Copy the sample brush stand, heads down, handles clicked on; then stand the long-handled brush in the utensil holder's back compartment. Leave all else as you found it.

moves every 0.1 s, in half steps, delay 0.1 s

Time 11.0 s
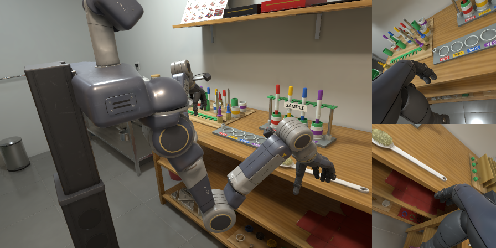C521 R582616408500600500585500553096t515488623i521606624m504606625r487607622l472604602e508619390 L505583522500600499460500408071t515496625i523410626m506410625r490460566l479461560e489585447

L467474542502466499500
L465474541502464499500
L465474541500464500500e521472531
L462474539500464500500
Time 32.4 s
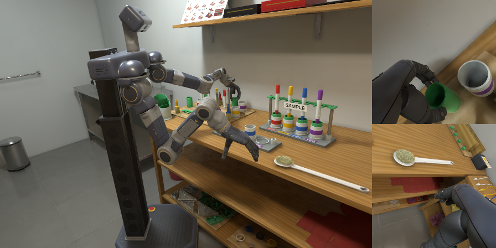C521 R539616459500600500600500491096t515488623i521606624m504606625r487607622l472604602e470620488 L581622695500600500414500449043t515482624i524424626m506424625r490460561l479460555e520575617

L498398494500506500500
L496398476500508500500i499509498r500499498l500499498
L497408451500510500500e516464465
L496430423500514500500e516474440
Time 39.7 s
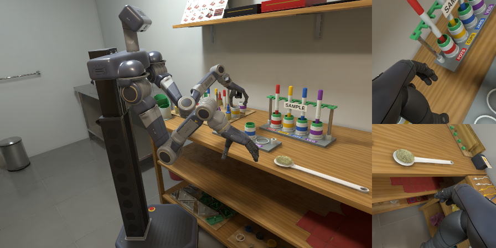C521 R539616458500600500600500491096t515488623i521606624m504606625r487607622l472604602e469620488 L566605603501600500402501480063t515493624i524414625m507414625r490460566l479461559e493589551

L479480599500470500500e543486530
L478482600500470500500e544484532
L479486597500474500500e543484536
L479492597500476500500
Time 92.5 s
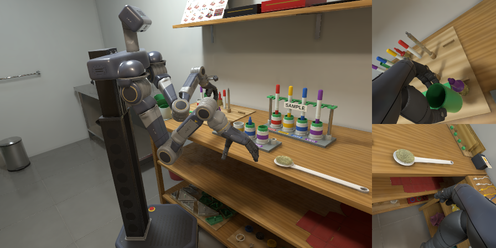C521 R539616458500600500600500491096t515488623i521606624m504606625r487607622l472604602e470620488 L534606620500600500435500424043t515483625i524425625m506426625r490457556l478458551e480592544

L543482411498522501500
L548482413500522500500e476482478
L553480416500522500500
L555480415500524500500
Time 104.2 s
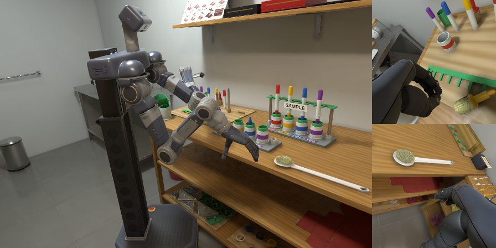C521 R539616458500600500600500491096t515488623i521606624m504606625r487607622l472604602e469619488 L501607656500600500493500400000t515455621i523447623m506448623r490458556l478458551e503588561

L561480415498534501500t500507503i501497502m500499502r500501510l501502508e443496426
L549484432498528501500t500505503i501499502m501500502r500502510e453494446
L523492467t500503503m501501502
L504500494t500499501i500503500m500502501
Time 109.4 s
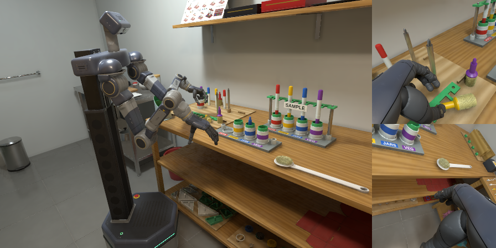C521 R506616500500600500600500492096t515488623i521606624m504606625r487607622l472604602e437620529 L519618657520584449403511480033t515477624i524430625m506429625r490460566l479461559e468595608

L527544485492516496500
L510540493
L501524497
hold
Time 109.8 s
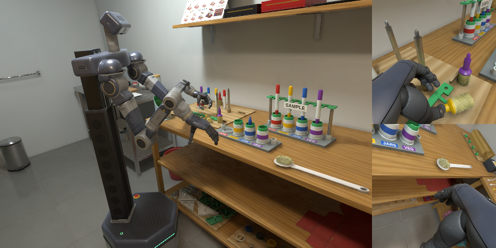C521 R507616500500600500600500492096t515488623i521606624m504606625r487607622l472604602e437620529 L523626655517582445402512487033t515477624i524430625m506429625r490460566l479461559e467597610

hold
hold
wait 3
L499498503
hold
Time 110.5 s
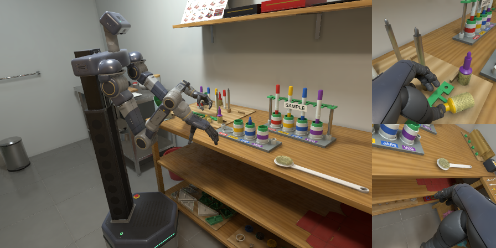C521 R506616500500600500600500492096t515488623i521606624m504606625r487607622l472604602e437620529 L523626655518582445402512486033t515477624i524430625m506429625r490460566l479461559e467597610

hold
hold
L497520497
L496540495499502498500
L499550496e488512502
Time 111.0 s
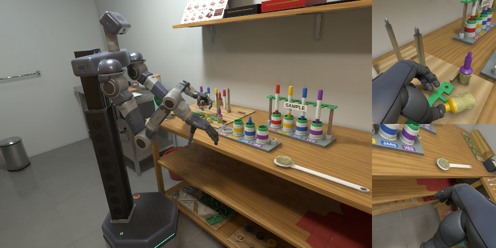C521 R506616500500600500600500492096t515488623i521606624m504606625r487607622l472604602e437620529 L523629654518582445402512486033t515477624i524430625m506429625r490460566l479461559e466598610

L498554501e490510503
L498544501
L498532501
L499516498500500500500
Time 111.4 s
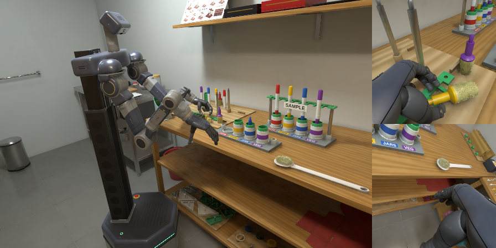C521 R507616500500600500600500492096t515488623i521606624m504606625r487607622l472604602e437620529 L523640654518582445402513487033t515477624i524430625m506429625r490460566l479461559e464600610

L497504499
hold
hold
Lt500497501i500504500m500503501
Lt500496500i500505500m500504500
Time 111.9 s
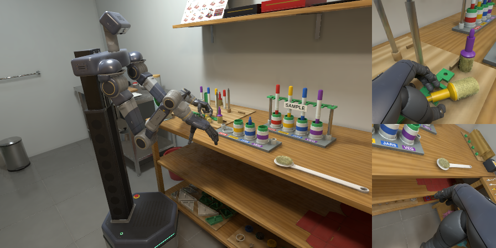C521 R506616500500600500600500492096t515488623i521606624m504606625r487607622l472604602e437620529 L523641654518582445402513487032t515477624i524430625m506430625r490460566l479461559e464601610

Lt500496500i500505500m500505500
Lt500495500i500505500m500505500
Li500505500m500505500
Lt499496500i500505500m500505500
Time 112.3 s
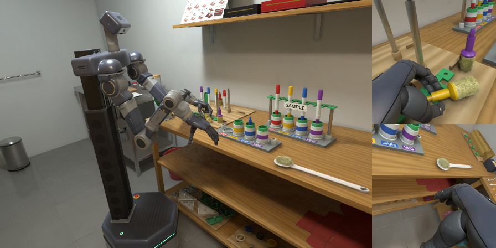C521 R507616500500600500600500492096t515488623i521606624m504606625r487607622l472604602e437620529 L523641654518582445402513487020t516472624i524437626m506436625r490460566l479461559e464601610

Lt499496500i500505500m500505500
Lt500495500i500506500m500505500
Lt501500500i500500499m500505500
Lt500497499i499503499m500501499
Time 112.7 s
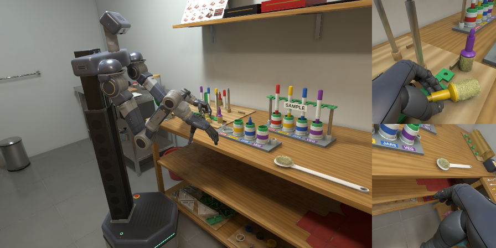C521 R506616500500600500600500492096t515488623i521606624m504606625r487607622l472604602e437620529 L523641654518582445402513487014t515470625i524441626m506441626r490460566l479461559e464601610

Lt501489497i499506498m500503498r500500499l500500499
Lt501481494i498510497m499506496r500500497l500500497
L498494501t502478492i498512496m499509496
L498472501r500500497l501500497
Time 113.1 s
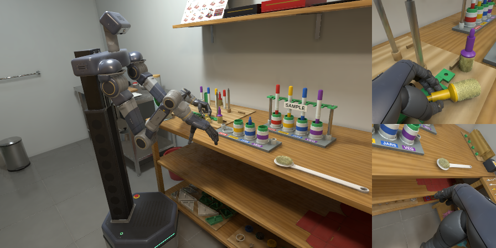C521 R506616500500600500600500492096t515488623i521606624m504606625r487607622l472604602e437620529 L523641654518582445402513487011t514468624i524441626m506442625r490460564l479461557e464601610

L499446498502502499500t503480493r500500497
L506424486511504494500r500500497l501499498e508480480
L512414471518506490500m500509496r500500497l500500498e499476465
L516422459524508488500t503487496i498509497m500506497r500500497l500500498e484484457
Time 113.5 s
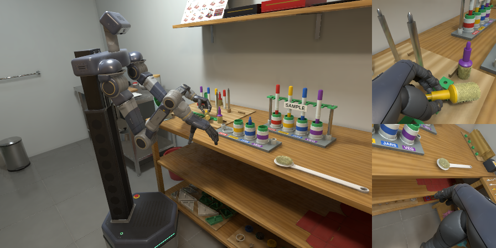C521 R507616500500600500600500492096t515488623i521606624m504606625r487607622l472604602e437620529 L524628652519584449402516490010t514467624i524441626m506442625r490460561l479460555e464597606

L518438452529510486500l500500498e471492455
L521452447531510486500r500499497l500499498e462500455
L523460446532510488500e459504458
L522466445532510488500e455506466
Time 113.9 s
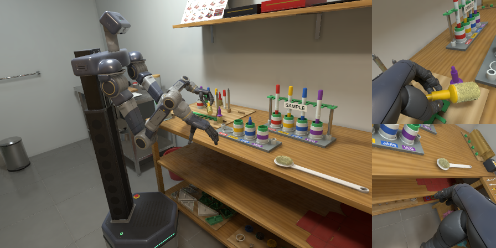C521 R506616500500600500600500492096t515488623i521606624m504606625r487607622l472604602e437620529 L528616642525591467404527502011t514467624i524441626m506442625r491459558l479460552e457596596

L521470443532512488500r499499499l500499499e454506469
L523474442532512490500
L523476442532510490500
L525478440532510490500i498510497r500498499
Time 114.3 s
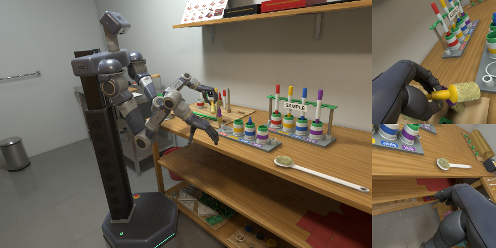C521 R506616500500600500600500492096t515488623i521606624m504606625r487607622l472604602e437620529 L534610630530594488407532517011t514467624i524441626m506442625r490458556l478459551e447598590

L525480440530510490500
L525482441531508492500e470500485
L523482442533508491500e474498485
L523480440533510491500e480498490
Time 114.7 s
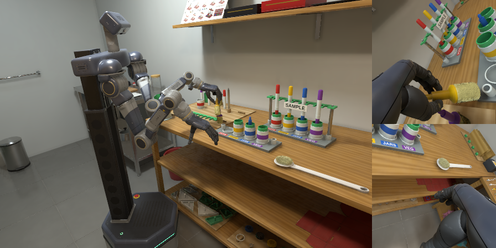C521 R506616500500600500600500492096t515488623i521606624m504606625r487607622l472604602e437620529 L540605617537593509411532531011t514467624i524441626m506442625r490457556l478459551e439599587

L523480440534510493500e485496492
L525480441534510493500e491494490
L525482441534510493500
L525482441534508495500
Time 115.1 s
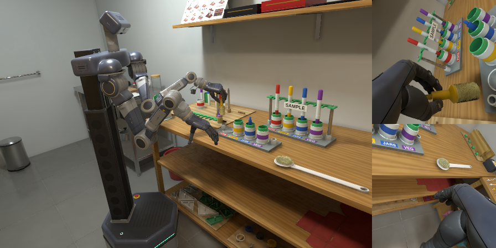C521 R506616500500600500600500492096t515488623i521606624m504606625r487607622l472604602e437620529 L546601605543586529415527546011t514467624i524441626m506442625r490457556l478459551e437598586

L523482442534508495500
L523482442534508495500
L525484441535508497500
L527484439534508500500e519474488
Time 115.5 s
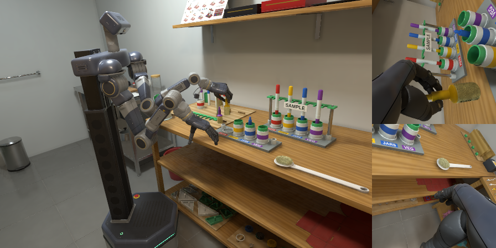C521 R506616500500600500600500492096t515488623i521606624m504606625r487607622l472604602e437620529 L552597592548574548419516557011t514467624i524441626m506442625r490457556l478459551e439595584

L529486434534508500500t504485496i498511496e524470488
L533492426529506499500m500506498e531468492
L533502426523506499500t504484495i497511496
L523516446512504498500t503483494m499507497
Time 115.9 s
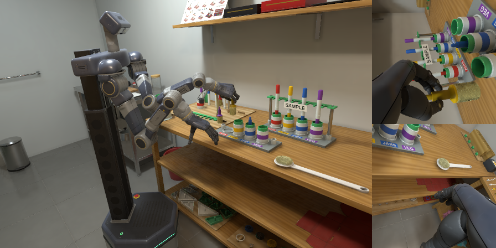C521 R506616500500600500600500492096t515488623i521606624m504606625r487607622l472604602e436620529 L559594576551561561422502563011t515468624i525442626m506442625r490457556l478459551e445588582

L512528471504502499500t503481493i497512495
L503520491t503480493i497513495m499508496
hold
L499500503500500500500
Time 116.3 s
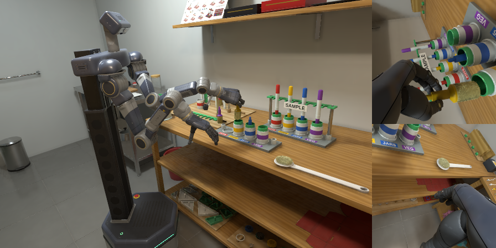C521 R507616500500600500600500492096t515488623i521606624m504606625r487607622l472604602e436620529 L562599570552558563423500564010t514467624i523441626m506443625r490457556l478459551e447588583

hold
hold
hold
hold
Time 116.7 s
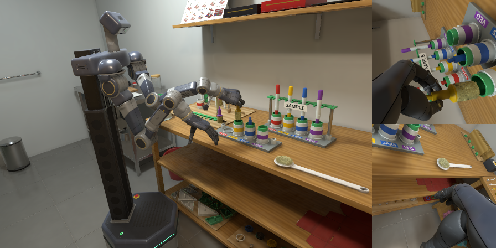C521 R506616500500600500600500492096t515488623i521606624m504606625r487607622l472604602e436620529 L562599570552558563423499564010t514467624i523441626m505443625r490457556l478459551e447588583

L497496503
hold
L497498503
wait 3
L500496506492500501500
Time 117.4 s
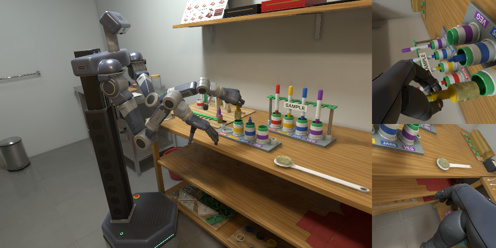C521 R506616500500600500600500492096t515488623i521606624m504606625r487607622l472604602e436620529 L562599570552558563423499564010t514467624i523441626m505443625r490457556l478459551e447588583

L501494508484500503500
L501494510480500504500
L499496511482500502500
L499504509
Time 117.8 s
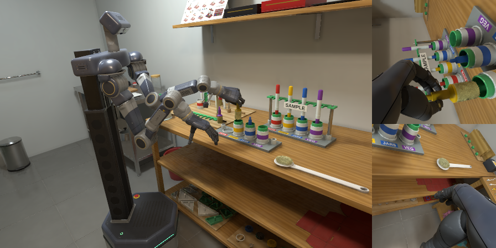C521 R506616500500600500600500492096t515488623i521606624m504606625r487607622l472604602e436620529 L562598572550566556423505563010t514467624i523441626m505443625r490457556l478459551e447588582

L499514503496500501500
L499518503
L499520503500500500500
L497528503
